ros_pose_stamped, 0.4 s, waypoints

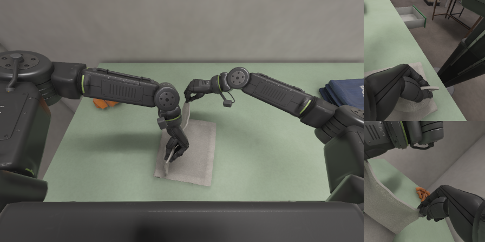R 506 -28 966, 7 39 -92, 17 90 40, 0, tips 12 41 103, 19 44 106, 2 41 105, -10 38 102, -23 40 91. L 275 37 951, -53 46 -71, 15 88 46, 1, tips 14 -28 106, 18 -43 106, 4 -41 105, -10 -38 103, -23 -40 92. Base. Head 0 57. Camera 124 -1 1409, 54 0 -84, 0 -100 0
right_pose: {position: {x: 0.5061, y: -0.0282, z: 0.9657}, orientation: {x: 0.090, y: 0.975, z: 0.201, w: 0.016}}
right_gripper: {position: 0.0000}
right_thumb: {thumb_x: 0.0122, thumb_y: 0.0411, thumb_z: 0.1035}
right_index: {index_x: 0.0191, index_y: 0.0440, index_z: 0.1061}
right_middle: {middle_x: 0.0024, middle_y: 0.0405, middle_z: 0.1054}
right_ring: {ring_x: -0.0103, ring_y: 0.0383, ring_z: 0.1025}
right_little: {little_x: -0.0228, little_y: 0.0398, little_z: 0.0913}
left_pose: {position: {x: 0.2752, y: 0.0367, z: 0.9505}, orientation: {x: -0.002, y: -0.925, z: -0.249, w: 0.287}}
left_gripper: {position: 0.0012}
left_thumb: {thumb_x: 0.0139, thumb_y: -0.0285, thumb_z: 0.1057}
left_index: {index_x: 0.0180, index_y: -0.0431, index_z: 0.1058}
left_middle: {middle_x: 0.0040, middle_y: -0.0414, middle_z: 0.1054}
left_ring: {ring_x: -0.0104, ring_y: -0.0380, ring_z: 0.1026}
left_little: {little_x: -0.0230, little_y: -0.0398, little_z: 0.0918}
base: {forward: 0.0000, left: 0.0000, turn_left: 0.000}
head: {pan: 0.000, tilt: 0.999}

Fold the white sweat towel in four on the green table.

right_pose: {position: {x: 0.5168, y: 0.0341, z: 1.0026}, orientation: {x: 0.104, y: 0.987, z: 0.119, w: 0.011}}
right_thumb: {thumb_x: 0.0180, thumb_y: 0.0744, thumb_z: 0.0808}
right_index: {index_x: 0.0143, index_y: 0.0192, index_z: 0.0928}
right_middle: {middle_x: 0.0050, middle_y: 0.0297, middle_z: 0.0984}
right_little: {little_x: -0.0227, little_y: 0.0398, little_z: 0.0913}
left_pose: {position: {x: 0.2852, y: 0.0945, z: 0.9740}, orientation: {x: -0.036, y: -0.943, z: -0.165, w: 0.286}}
left_gripper: {position: 0.0000}
left_thumb: {thumb_x: 0.0188, thumb_y: -0.0712, thumb_z: 0.0803}
left_index: {index_x: 0.0150, index_y: -0.0192, index_z: 0.0928}
left_middle: {middle_x: 0.0043, middle_y: -0.0292, middle_z: 0.0983}
left_ring: {ring_x: -0.0103, ring_y: -0.0377, ring_z: 0.1024}
left_little: {little_x: -0.0230, little_y: -0.0402, little_z: 0.0917}
base: {forward: 0.0000, left: -0.0002, turn_left: 0.000}
